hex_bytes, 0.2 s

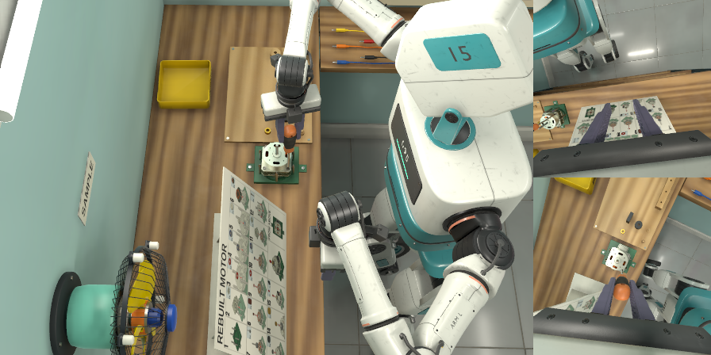R 48 1358 827, 0 100 1, 97 0 23, 31. L 121 1294 473, 0 100 0, -2 0 -100, 51. Base. Camera 1578, 0 89 46, 100 1 0

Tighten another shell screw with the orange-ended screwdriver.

7FB800800800801863D448008008008008008009A5800800800
